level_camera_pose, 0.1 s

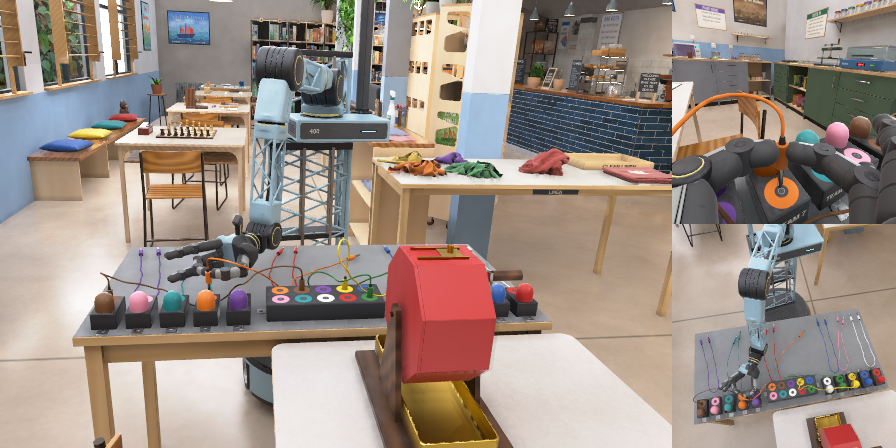R -287 510 1163, -37 6 -93, -93 0 37, 6, tips 0 -17 158, 30 102 173, 0 12 160, -30 98 175. Base. Camera 614, 1 31 95, 100 -4 0
R428628541463506407407500537006t500500500i500500500m500500500r500500500 B500500500

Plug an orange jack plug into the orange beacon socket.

R428628541462502407407500538000t500504498i500496502m500495498r500499501
